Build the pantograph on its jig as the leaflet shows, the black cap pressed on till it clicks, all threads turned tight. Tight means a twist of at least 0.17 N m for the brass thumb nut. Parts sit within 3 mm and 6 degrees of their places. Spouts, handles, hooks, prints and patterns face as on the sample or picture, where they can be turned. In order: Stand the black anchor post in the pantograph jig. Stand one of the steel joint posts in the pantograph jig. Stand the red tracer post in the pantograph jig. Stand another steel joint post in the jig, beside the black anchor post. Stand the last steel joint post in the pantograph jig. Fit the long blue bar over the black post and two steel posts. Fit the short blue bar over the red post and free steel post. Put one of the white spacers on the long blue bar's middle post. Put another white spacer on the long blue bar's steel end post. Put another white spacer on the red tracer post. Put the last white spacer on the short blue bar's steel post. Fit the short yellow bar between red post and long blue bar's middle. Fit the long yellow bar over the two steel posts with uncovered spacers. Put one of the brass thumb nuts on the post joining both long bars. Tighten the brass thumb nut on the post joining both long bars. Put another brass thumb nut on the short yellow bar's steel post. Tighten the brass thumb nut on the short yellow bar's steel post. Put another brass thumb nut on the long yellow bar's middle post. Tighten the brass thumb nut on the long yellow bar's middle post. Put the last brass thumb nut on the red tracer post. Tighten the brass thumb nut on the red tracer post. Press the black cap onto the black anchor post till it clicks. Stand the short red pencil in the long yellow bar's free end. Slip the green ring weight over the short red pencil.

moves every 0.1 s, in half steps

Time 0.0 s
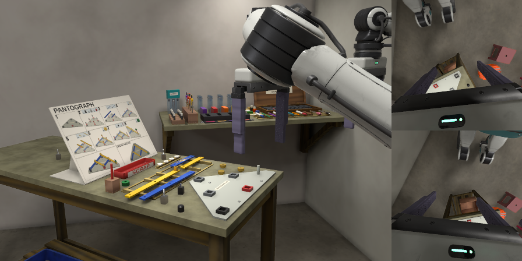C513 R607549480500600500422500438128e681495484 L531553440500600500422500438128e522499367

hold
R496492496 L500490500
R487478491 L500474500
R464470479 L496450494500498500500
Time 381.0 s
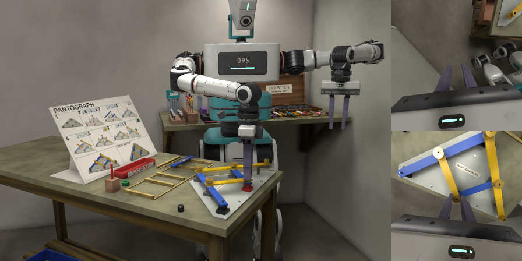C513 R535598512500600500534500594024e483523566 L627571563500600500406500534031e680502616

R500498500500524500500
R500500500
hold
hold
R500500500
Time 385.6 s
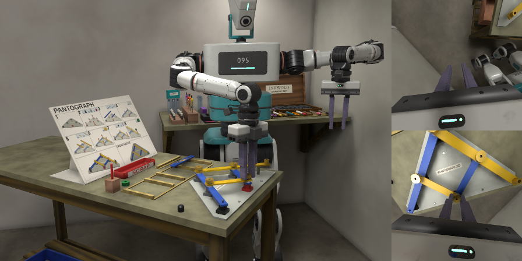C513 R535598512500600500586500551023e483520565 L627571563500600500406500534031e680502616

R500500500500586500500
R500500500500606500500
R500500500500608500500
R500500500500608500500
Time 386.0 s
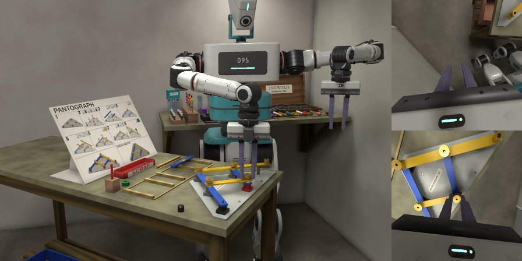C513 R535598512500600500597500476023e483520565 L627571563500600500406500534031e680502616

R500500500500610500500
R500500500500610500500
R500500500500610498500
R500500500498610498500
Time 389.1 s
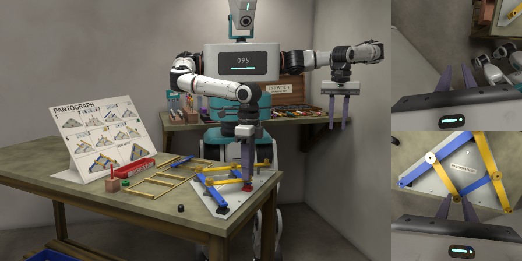C513 R535598512500600500543500590034e483523565 L627571563500600500406500534031e680502616

R500500500500454500500
R500500500500410500500
R500500500500394500500
R498500500500392500500
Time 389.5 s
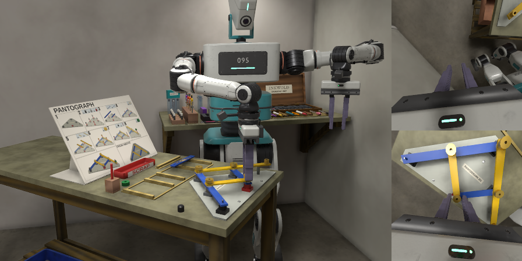C513 R535598512500600500492500600034e483522565 L627571563500600500406500534031e680502616

R500500500500390500500
R500500500500390500500
R500500500500390500500
R500500500498390500500
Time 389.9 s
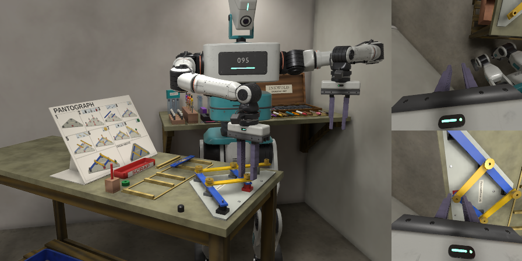C513 R535598512500600500421500561034e483522565 L627571563500600500406500534031e680502616

R500498500498390500500
R500498500500392500500
R500500500500392500500
R500502500500390500500
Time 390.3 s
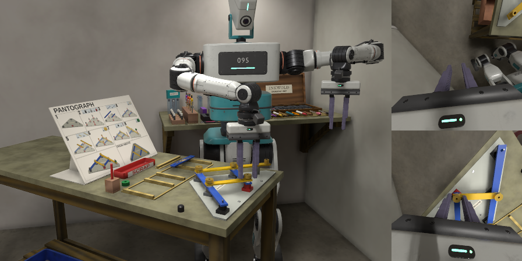C513 R535598512500600500401500484034e483521565 L627571563500600500406500534031e680502616

R500500500500390500500
R500500500500392500500
R500500500500392500500
R500500500500390500500
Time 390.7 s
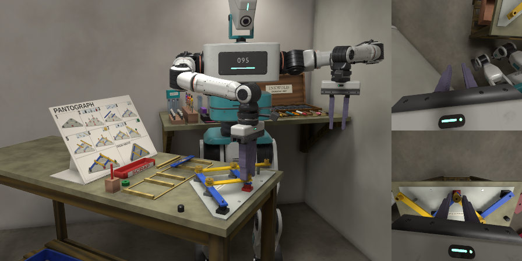C513 R535598512500600500445500417034e483521565 L627571563500600500406500534031e680502616

R500500500500390500500
R500500500500390500500
R500500500500392500500
R500500500500392500500
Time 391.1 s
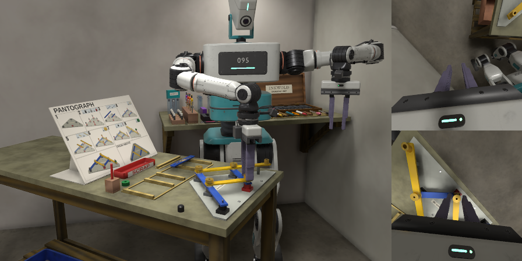C513 R535598512500600500514500401034e483520565 L627571563500600500406500534031e680502616

R500500500500390502500
R500500500500390502500
R500500500500392500500
R500500500500392500500
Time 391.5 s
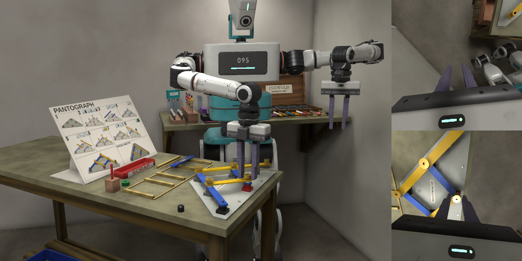C513 R535598512500600500587500451034e483520565 L627571563500600500406500534031e680502616

R500500500500390500500
R500500500500390500500
R500500500500392500500
R500500500500398500500
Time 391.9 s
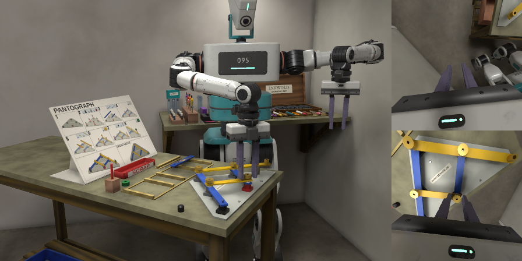C513 R535598512500600500595500530034e483520565 L627571563500600500406500534031e680502616

R500500500500436502500
R500500500500478502500
hold
R500500500500500500479
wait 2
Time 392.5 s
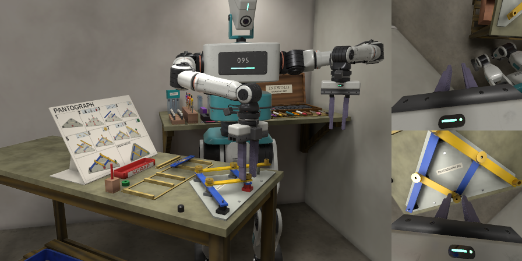C513 R535598512500600500583500556034e483520565 L627571563500600500406500534031e680502616

hold
hold
hold
R500500500500508500500
